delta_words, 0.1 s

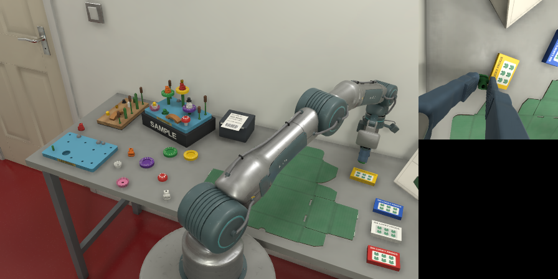R 550 844 1081, -7 99 -13, -47 -15 -87, 20. Base. Camera 901, 0 57 82, 100 1 0

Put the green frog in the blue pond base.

R left 8 near 1 tipaway 0 close 2 B500500500
